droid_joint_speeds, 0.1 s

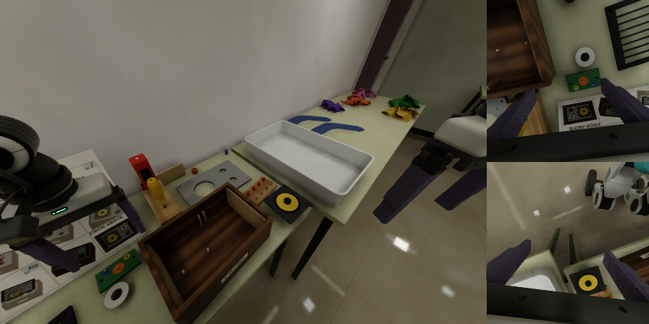R joints 22 111 6 130 -55 98 -140, 263 -353 1058, 0 0 -100, 0 100 0, 128. L joints 110 60 -103 124 -79 88 -89, 369 242 938, 0 -1 -100, -48 88 0, 114. Torso joints 325. Base. Camera 154 -16 1305, 76 -15 -63, -19 -98 0

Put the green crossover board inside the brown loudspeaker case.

[0.00, 0.00, 0.00, 0.00, -0.01, 0.00, 0.00, 0.00, -0.31, 0.30, -0.19, -0.12, -0.40, -0.22, -0.19, 0.11, 0.000, 0.000, 0.000, 0.00]
